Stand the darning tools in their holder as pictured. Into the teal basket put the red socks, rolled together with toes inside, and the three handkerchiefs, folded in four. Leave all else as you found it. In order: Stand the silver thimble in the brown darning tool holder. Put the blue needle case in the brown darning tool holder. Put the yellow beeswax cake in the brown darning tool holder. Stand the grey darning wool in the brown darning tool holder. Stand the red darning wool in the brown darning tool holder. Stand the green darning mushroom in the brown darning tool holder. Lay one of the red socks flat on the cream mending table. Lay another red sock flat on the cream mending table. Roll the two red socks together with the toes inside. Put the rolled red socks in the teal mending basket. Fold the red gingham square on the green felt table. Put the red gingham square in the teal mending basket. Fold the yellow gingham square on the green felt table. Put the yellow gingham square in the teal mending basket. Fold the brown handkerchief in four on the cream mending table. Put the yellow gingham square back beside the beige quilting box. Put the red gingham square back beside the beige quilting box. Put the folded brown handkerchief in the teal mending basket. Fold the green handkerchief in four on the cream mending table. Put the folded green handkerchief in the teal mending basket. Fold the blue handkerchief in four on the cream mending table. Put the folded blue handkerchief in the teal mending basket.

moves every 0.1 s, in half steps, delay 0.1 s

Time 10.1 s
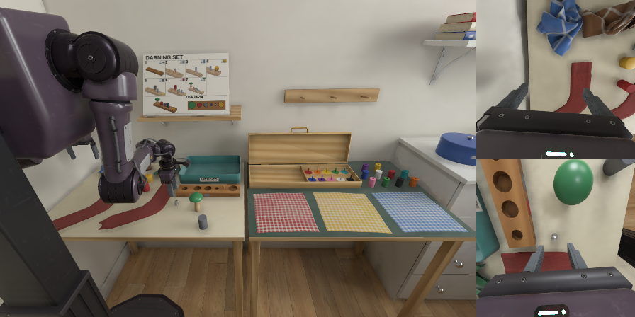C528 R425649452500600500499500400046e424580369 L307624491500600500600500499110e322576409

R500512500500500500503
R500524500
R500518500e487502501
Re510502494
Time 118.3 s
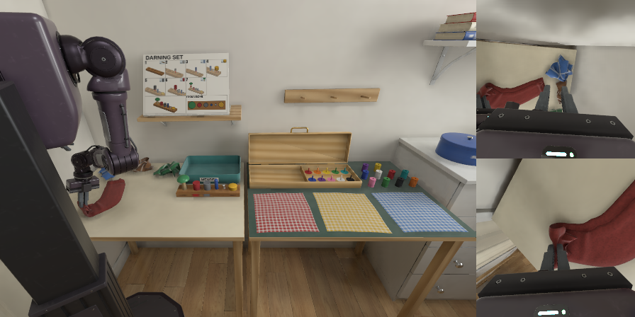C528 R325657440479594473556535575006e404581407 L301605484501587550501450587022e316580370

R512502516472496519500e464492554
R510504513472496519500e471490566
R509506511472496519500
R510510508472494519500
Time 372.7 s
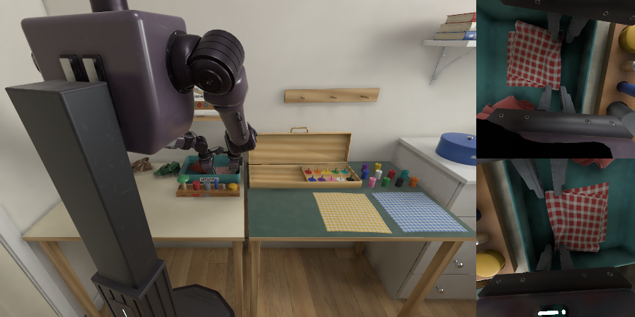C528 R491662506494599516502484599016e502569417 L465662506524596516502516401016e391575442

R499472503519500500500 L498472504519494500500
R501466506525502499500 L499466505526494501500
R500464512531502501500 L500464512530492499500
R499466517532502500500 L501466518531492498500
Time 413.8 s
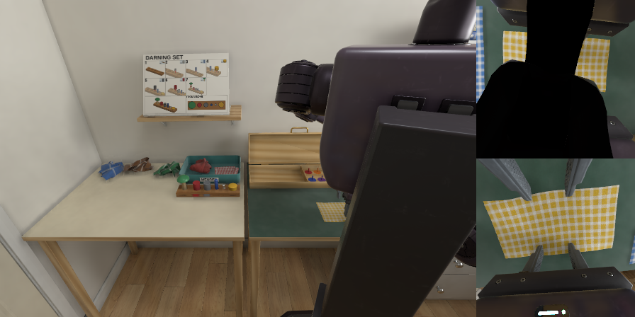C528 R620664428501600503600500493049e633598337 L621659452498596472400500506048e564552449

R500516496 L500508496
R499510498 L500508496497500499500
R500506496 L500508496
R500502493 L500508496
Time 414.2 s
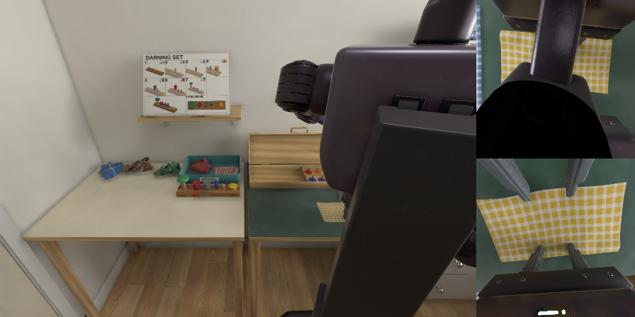C528 R619667427500600504600500494049e632598337 L621662452498596471400500506048e565553447

R499500491 L500508496
R500500488 L500506496498500501500
R499500487 L500506496
R500500488 L501504497
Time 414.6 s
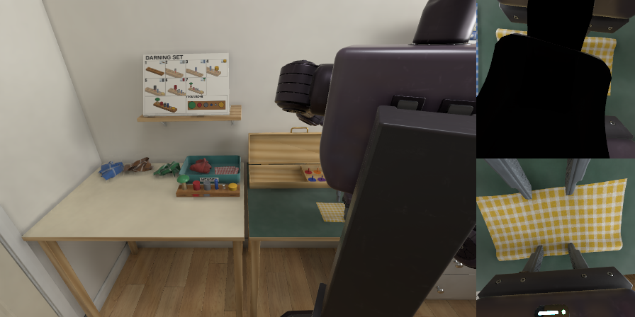C528 R619667426500600504600500493049e632598336 L621664451498595470400500506048e567554446

R499500491 L500502496
R499500494
R500500496
hold
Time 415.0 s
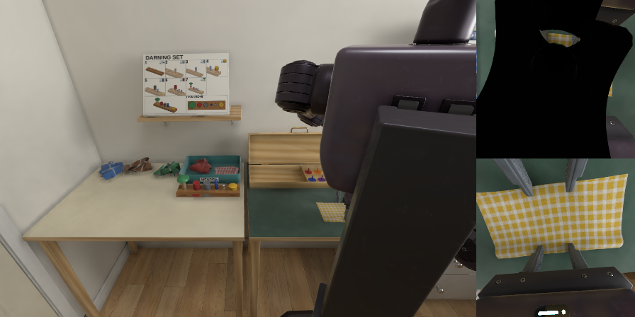C528 R619667425500600504600500493049e633598335 L621664451498595470400500506048e568555445

L499500498
hold
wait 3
L498496497
hold
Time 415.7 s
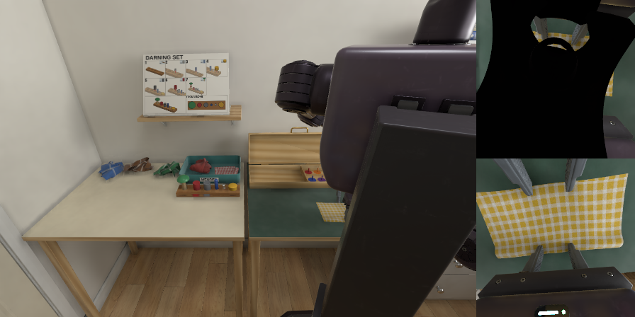C528 R619667425500600504600500493049e633598334 L621665451498595470400500506048e568555445

hold
hold
R500500496 L499500498
R500502493
R499502491 L498500497
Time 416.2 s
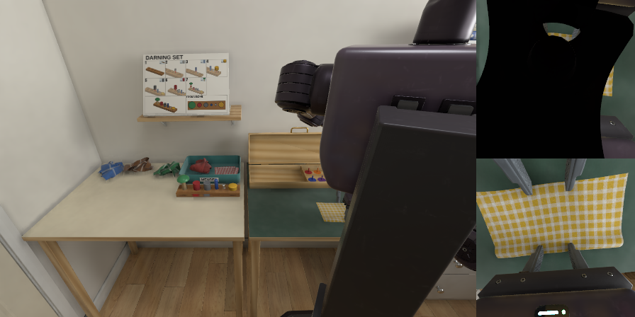C528 R619667424500600504600500493049e633598334 L621665451498595470400500506048e568555445

R499502491 L498500497
L498500497
hold
hold
R501494497 L500500496
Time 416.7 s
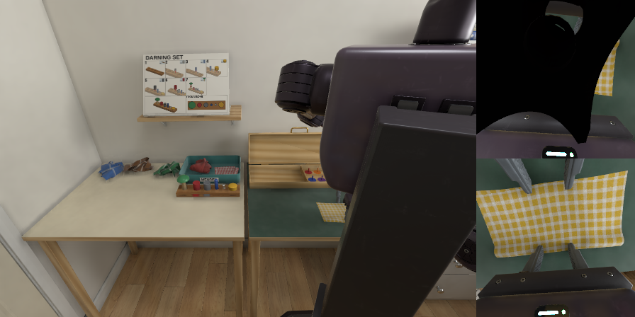C528 R619667424500600504600500493049e633598333 L621665451498595470400500506048e568555445

R501488502
R500482516
R500484528
R500494532
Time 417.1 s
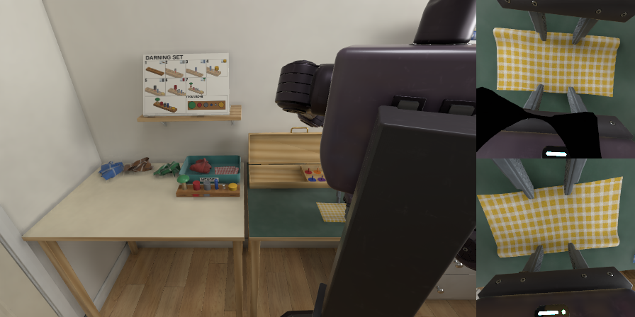C528 R620665426500600504600500493049e633598335 L621665450498595470400500506048e568555445

R500504532
R500510523 L498498497
R502514511
R500510500500500500500
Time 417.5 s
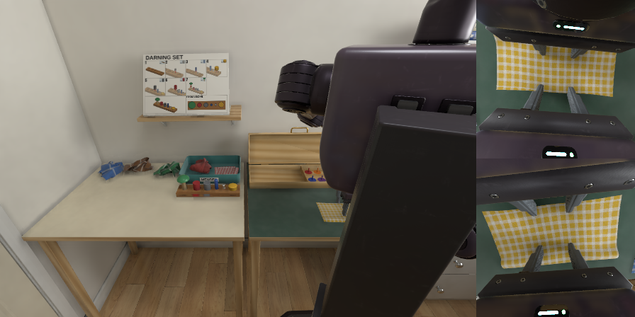C528 R620666432501600503600500493049e632597341 L621665451498595470400500506048e568555445

R500502493
R499500491
R499498491
R499492491
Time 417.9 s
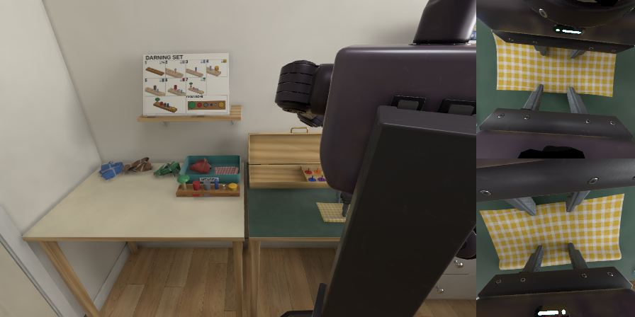C528 R620667431500600503600500494049e631597341 L621665450498595470400500506048e568555445

R499482491
R499476482
R498478473
R500490468
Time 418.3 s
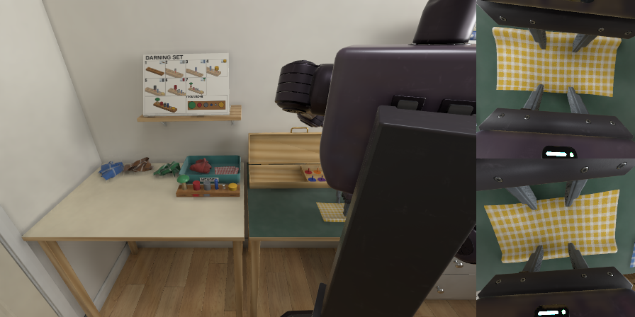C528 R620663428501600503600500493049e633598339 L621665451498595470400500506048e568555445

R498504469
R498514480
R497518490
R500518496
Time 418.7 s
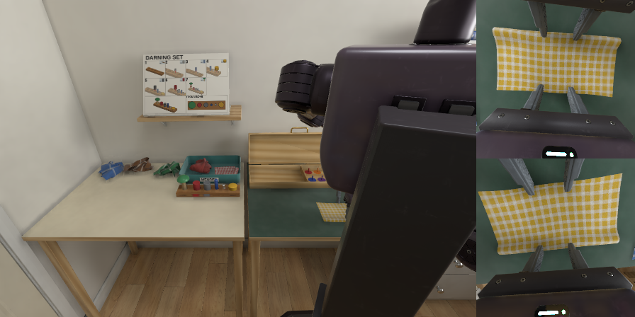C528 R619665423501600503600500493049e634598334 L621665450498595470400500506048e568555445

R501516497
R500508500
hold
hold
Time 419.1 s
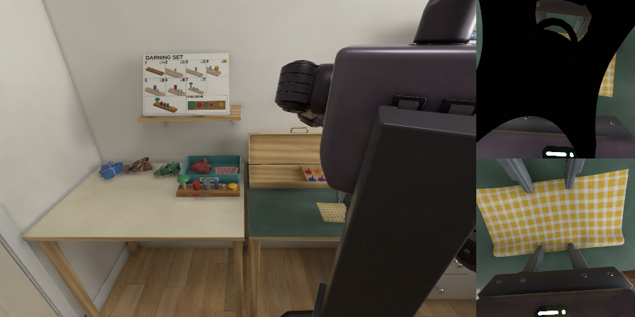C528 R619667423500600503600500494049e633598333 L621665450498595470400500506048e568555445

hold
hold
L498500497487498501500
L498498497478496502500
L502496496484496500500
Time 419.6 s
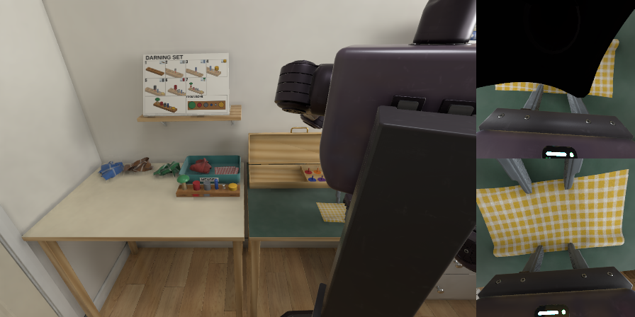C528 R619667423500600503600500494049e633598334 L621666450498593464400500505048e570556443

L501498497
L495504496
L495504496
L498502497
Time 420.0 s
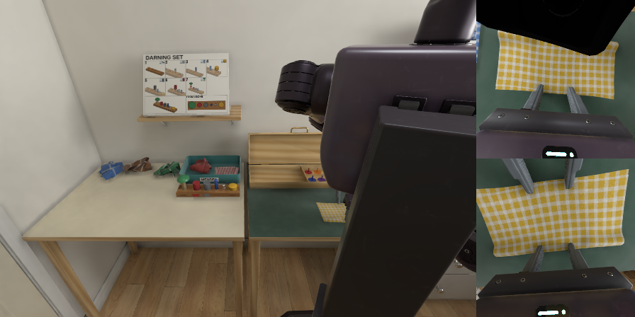C528 R619667423500600503600500494049e633598334 L621666450498591459400500504048e576558438

hold
hold
L497496495
L497492495
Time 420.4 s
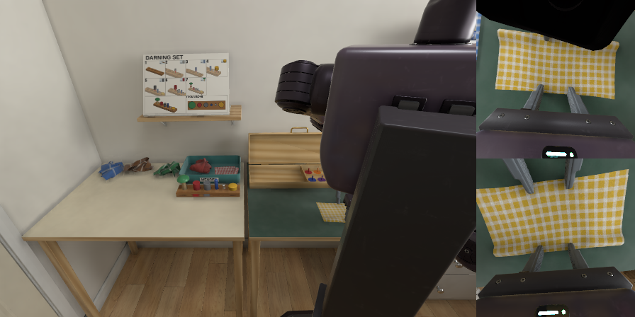C528 R619667423500600503600500494049e633598334 L621666450498591459400500504048e577558437

hold
L497496495
L497500495
L498504497
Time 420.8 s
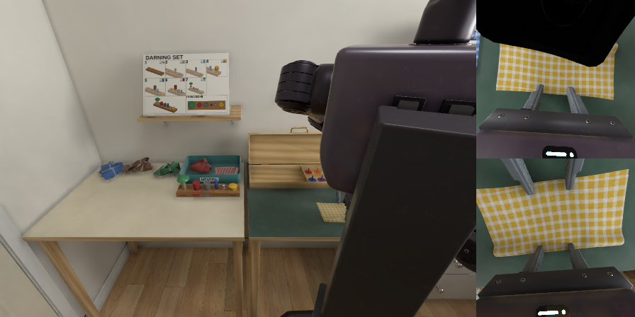C528 R619667423500600503600500494049e633598334 L621666450498591459400500504048e576558439

hold
hold
R499502498500500500490 L497500495500500500490
R499502498500500500490 L497500495500500500490
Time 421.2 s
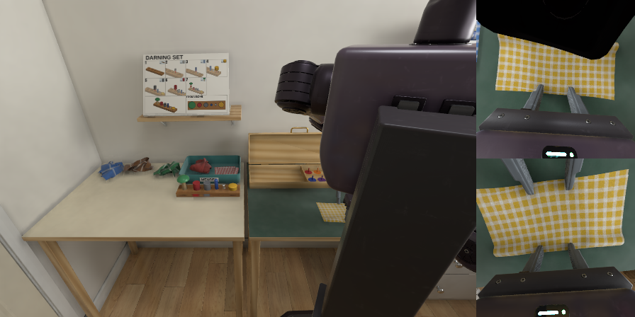C528 R619667423500600503600500494049e633598334 L621666450498591459400500504048e577558438

R499502498499500498490 L498500497500500500490
hold
hold
R501502497500500500490 L497500495502500499490
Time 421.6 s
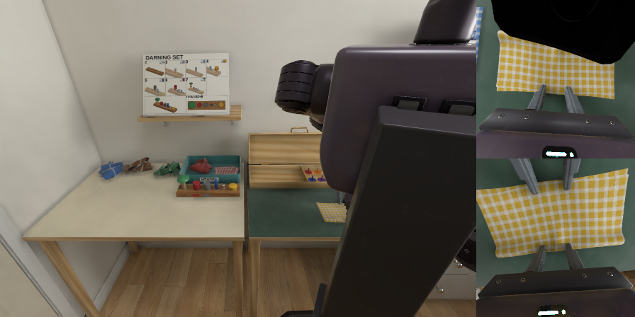C528 R619667423500600503600500494039e633598334 L621666450498591459400500504038e577558437

R502502499502500499490 L497500495502500499490
R502502499502500499490 L495500496500500500490
R502502496500500500490
R502502496
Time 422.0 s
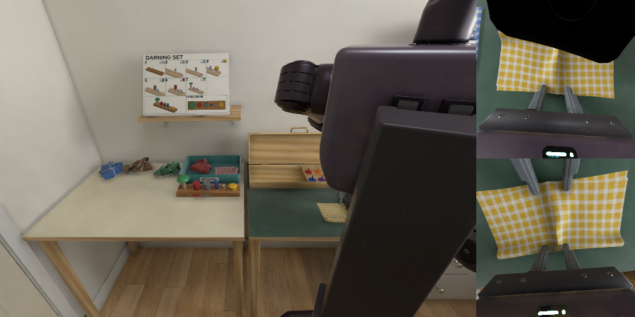C528 R619667423500600504600500494029e633598334 L621666450498591460400499504030e576558438

L500500496499500498497
hold
hold
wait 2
L500500496502500499500
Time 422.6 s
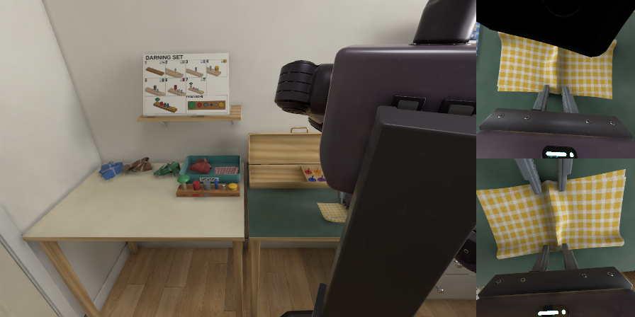C528 R619667423500600504600500494026e633598333 L621666450498591459400500504026e576558438

R502502496499500498504 L500500496502500499504
hold
hold
hold
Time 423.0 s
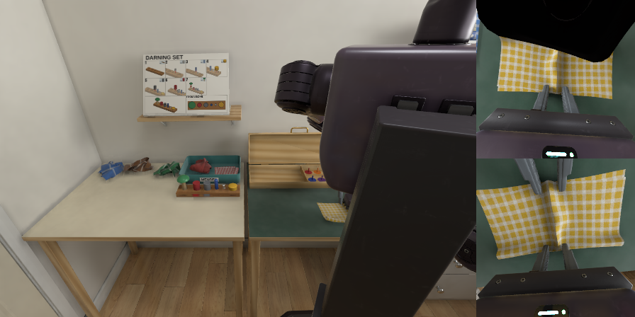C528 R619667423500600503600500494026e633598334 L621666450498592460400500504026e576558439

R501502497500500500496 L498500497500500500496
hold
hold
R501502497499500498490 L498500497500500500490
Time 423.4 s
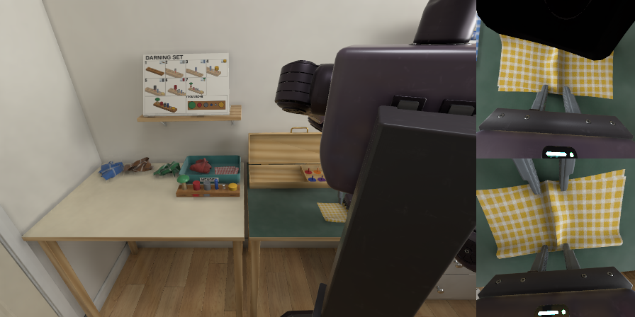C528 R619667423500600504600500494030e633598334 L621666450498591460400500504030e576558438

R501502497499502498490 L500500496500500500490
R503502498500502500490 L500500496501500497490
R503502498500500500492 L500500496501500497492
R502502496499500498494 L500500496500500500495
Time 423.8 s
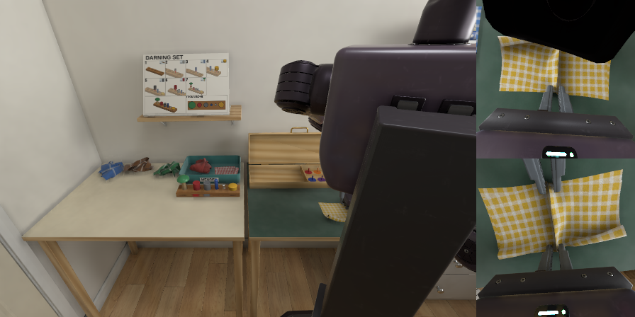C528 R619667423500600504600500493012e633598334 L621666450498591460400500503011e576558438

R502502496499500498495
R502502496500500500495
R501502497500500500495
hold
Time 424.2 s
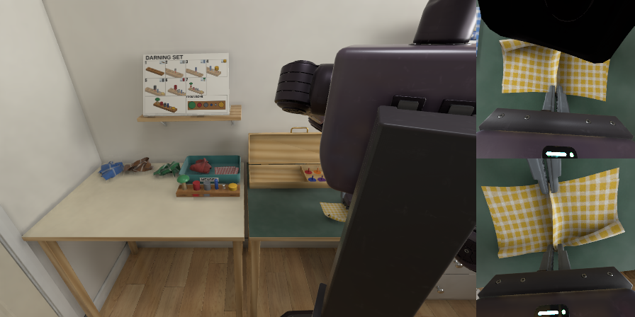C528 R619667423500600504600500494008e633598334 L621666450498591459400499503003e576558438

hold
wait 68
R502498496 L500496496
R502496496 L501494497
R501492497 L499490498
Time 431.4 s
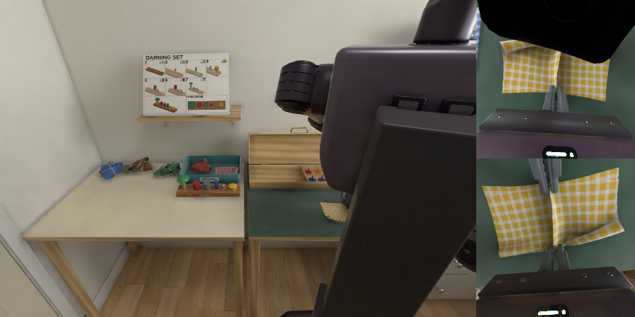C528 R619667423500600503600500494007e633598334 L621666450498591459400500503003e576558438

R502492499 L498488497
hold
hold
hold
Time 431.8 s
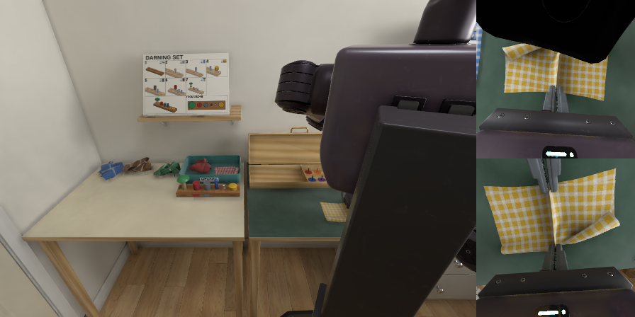C528 R619666423501600503600500493002e634598333 L621665450498591459400500503003e574557440

hold
hold
hold
hold
L495498496
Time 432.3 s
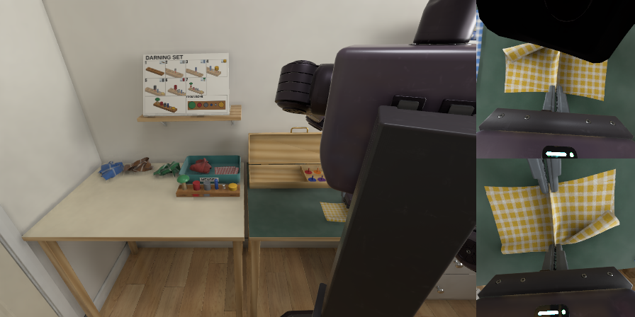C528 R619666423501600503600500493002e634598333 L621665450498591459400500503003e574557440

hold
hold
hold
L498496497
R499490498e496490505 L498488497e502490499
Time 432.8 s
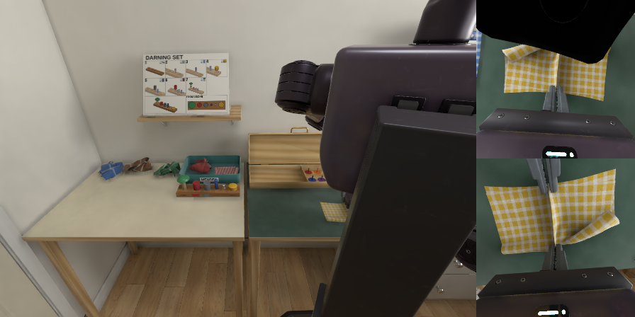C528 R619666423501600503600500493002e634598333 L621665450498591459400500503003e574557440

R499474498e496474505 L497472495e502474499
R499458498e498462504 L495458496e502462499
R501450497e500458504 L495450496e499456503
R501450497e502458503 L498448497e498456504
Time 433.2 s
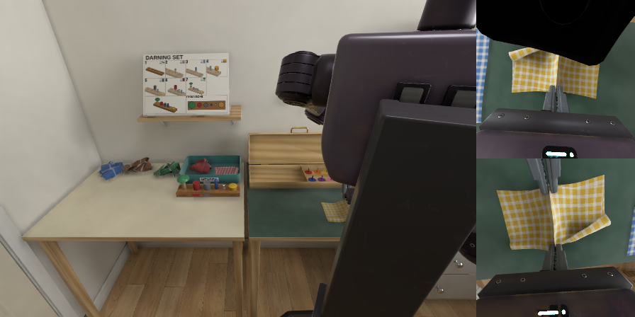C528 R619659423501600503600500493002e633593333 L621658450498591459400500503003e573552441

R499456498e500460504 L498452497e502460499
R499468498e496460505 L498466497e512466488
R499484498e494470506 L497484495e518480483
hold
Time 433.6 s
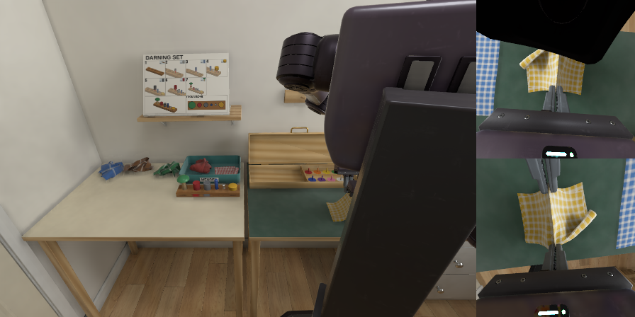C528 R619651423501600503600500494002e634584333 L621650450498591459400500503003e572543442

L498498497
hold
hold
hold
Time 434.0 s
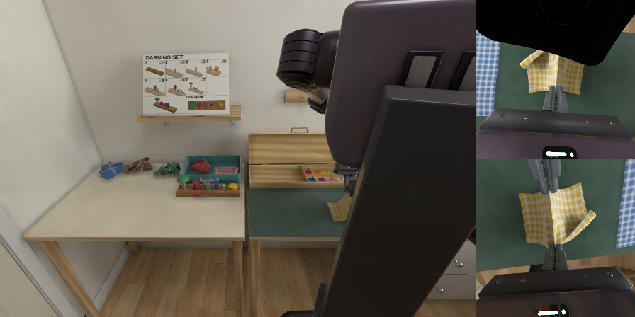C528 R619651423501600503600500493002e633583334 L621650450498591459400500503003e574542441

hold
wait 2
R501474497502498499500 L497476495508502498500
R502452496502496499500 L497454495515504498500
R506446494502490499500 L495442496514494496500
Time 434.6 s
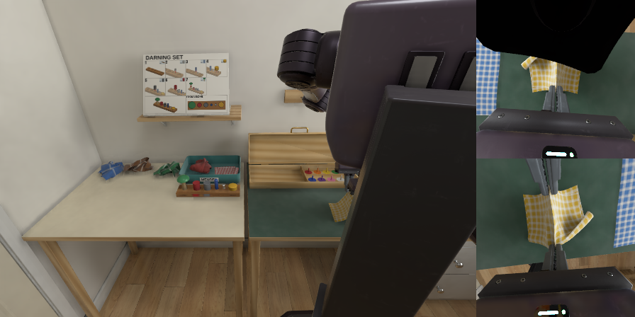C528 R620647423501600504600499494002e634583333 L621646450499593463400500504003e570541444

R511450491501484497500 L496448489510484497500
R521456488501478495500 L498456485507476496500
R525464487501474495500 L500466481504472495500
R526474485501472495500 L499472482503470494500
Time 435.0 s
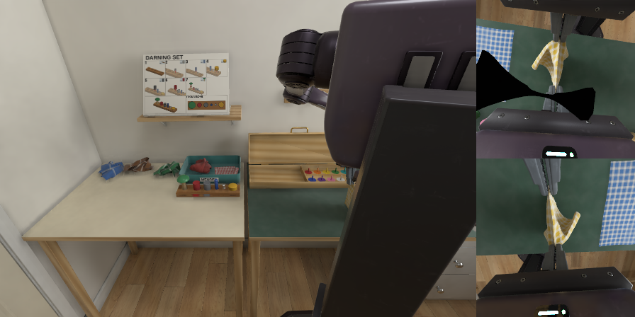C528 R623637422503600506600496508002e640583331 L620636448506595471400503491003e554537452

R526478485500470493500 L498476480503468494500
R525482487500470493500 L498482480501468495500
R526484489501470495500 L498484480501468495500
R525486487501472495500 L499486479501468495500
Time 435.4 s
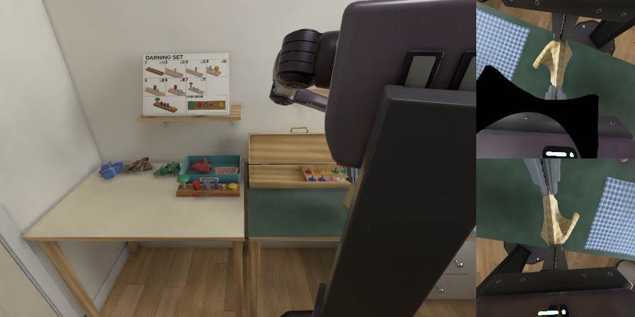C528 R628632419506600507595492530002e645582327 L620632444516595475406508468003e542538453

R523486489503472494500 L500486477503468494500
R524488490503470494500 L500488477503470494500
R524490490503470494500 L498488478501470495500
R523492491504472495500 L500492477501468495500
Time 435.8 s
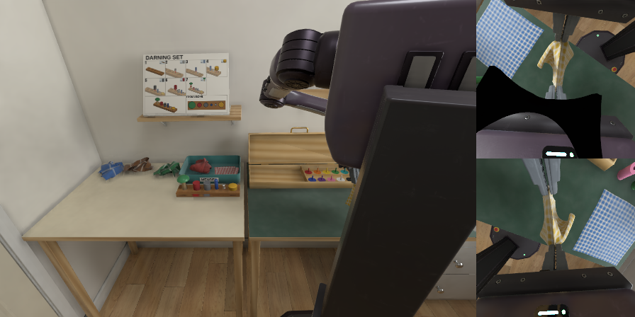C528 R634630417509599511585487550002e647582323 L620629440526595482417513446003e532540452

R524492493504472495500 L500492477503468494500
R524492493504470495500 L501492474504470495500
R522492494504470495500 L501494474504470495500
R520494495504472495500 L504494475504468495500
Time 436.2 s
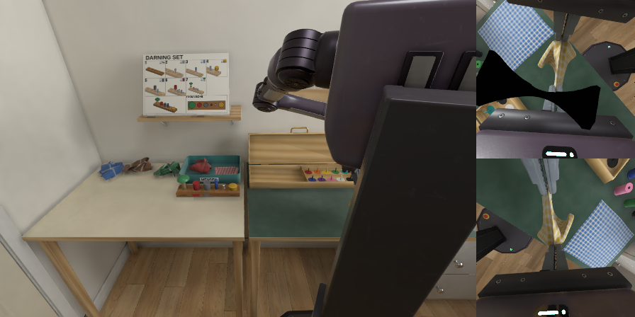C528 R639628416509598516571482568002e647581318 L620627435533594491432517428003e526543450

R520496495504472495500 L502496476505468497500
R519496493505470497500 L504496475507468496500
R519496493507470496500 L504496472507470496500
R519496496507472496500 L504496472505470497500e509516492
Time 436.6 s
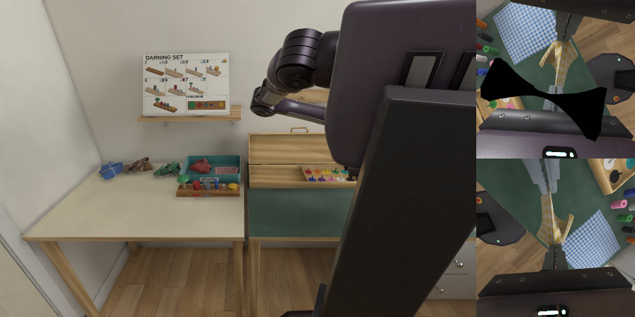C528 R643627415508597522554478581002e644580313 L621627429537593504452522415003e524546448

R520498498505472497500 L504496472505468497500e516518491
R518498499505470497500 L506498471505468497500e518524487
R517498497505470497500 L506500471505468497500e523528484
R515498498508470498500 L506500471506468499500
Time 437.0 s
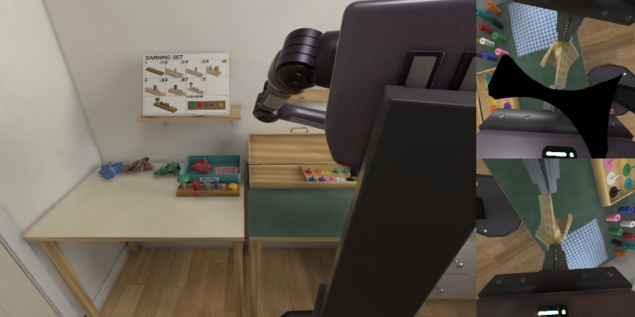C528 R648627415505596527534473590002e638580310 L622626424536592516475526407003e526551445

R514498496506474499500 L507498473506472499500
R507498496503484498500 L504498484504482500500
hold
L499500498
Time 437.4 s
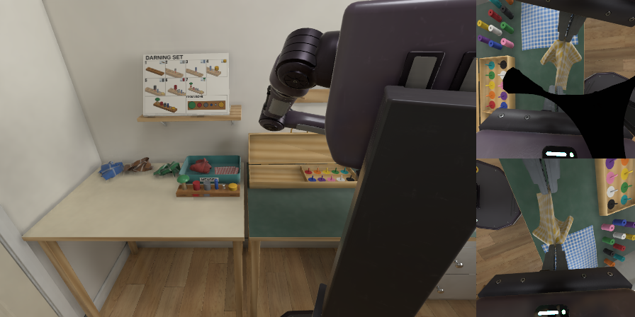C528 R650627414501595531519469593002e630580310 L624626419533591525491530405003e532557441

R500498500
hold
hold
L499500498
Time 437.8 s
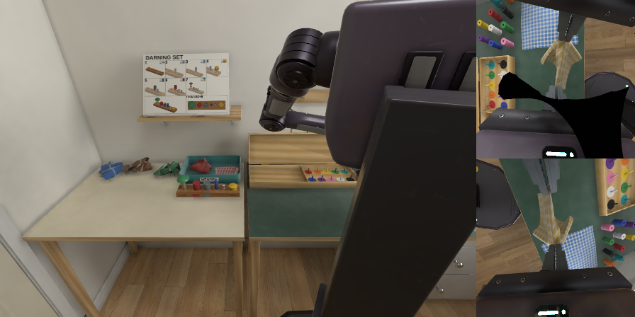C528 R650627415501595531519469593002e630580310 L624626419533591525491530405003e532558441

L500500500
hold
hold
hold
